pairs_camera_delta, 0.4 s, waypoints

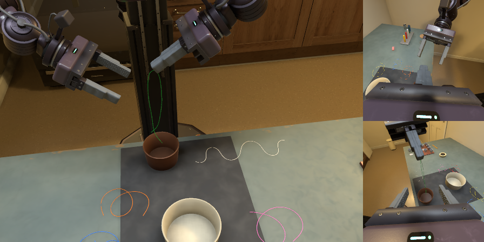R -132 -79 705, 86 44 28, -12 69 -71, 80. L -46 -112 664, -80 54 26, -22 -67 71, 0. Camera 664, -3 -72 -69

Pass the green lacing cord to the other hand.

R: position x=+0 y=+0 z=+0 | L: position x=-1 y=+2 z=-1
